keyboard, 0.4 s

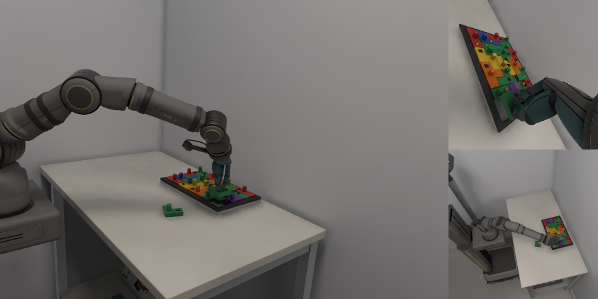R 13 356 964, -2 100 -3, 41 4 91, 6, tips 13 29 104, 20 46 105, 6 49 106. Base. Camera 435, 2 25 97, 100 -7 0

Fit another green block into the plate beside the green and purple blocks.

> x6 thumb 1 -2 1 index 1 1 1
